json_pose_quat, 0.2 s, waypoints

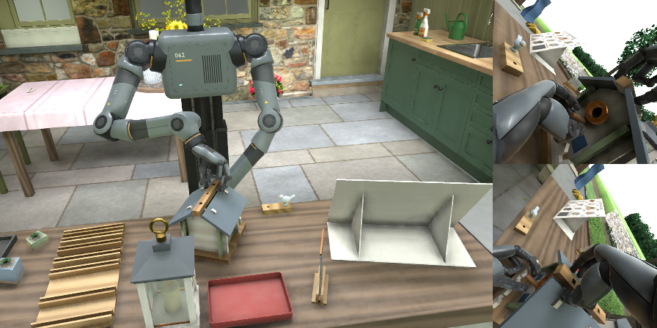R 533 8 1014, 32 -11 -94, 40 92 3, 37, tips 17 19 123, 26 73 124, 6 72 124, -13 40 67. L 498 21 892, 93 -38 2, -38 -93 -2, 25, tips 17 -26 124, 25 -68 125, 6 -67 125, -13 -41 61. Base. Camera 1574 -22 1640, -87 11 -47, 15 99 -3
{"right": {"position": [0.533, 0.008, 1.014], "rotation": [0.171, 0.203, 0.964, -0.021], "gripper": 0.037, "thumb": [0.017, 0.019, 0.123], "index": [0.026, 0.073, 0.124], "middle": [0.006, 0.072, 0.124], "ring": [-0.013, 0.040, 0.067]}, "left": {"position": [0.498, 0.021, 0.892], "rotation": [0.132, 0.685, -0.140, 0.703], "gripper": 0.025, "thumb": [0.017, -0.026, 0.124], "index": [0.025, -0.068, 0.125], "middle": [0.006, -0.067, 0.125], "ring": [-0.013, -0.041, 0.061]}, "base": [0.000, 0.000, 0.000]}

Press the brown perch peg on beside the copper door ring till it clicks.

{"right": {"position": [0.533, 0.004, 1.001], "rotation": [0.166, 0.202, 0.965, -0.033], "gripper": 0.036, "thumb": [0.019, 0.020, 0.123], "index": [0.026, 0.072, 0.125], "middle": [0.006, 0.073, 0.124]}, "left": {"position": [0.500, 0.020, 0.891], "rotation": [0.132, 0.686, -0.140, 0.702], "gripper": 0.028, "thumb": [0.017, -0.025, 0.123], "index": [0.026, -0.069, 0.125], "middle": [0.006, -0.068, 0.125], "ring": [-0.013, -0.040, 0.066]}}
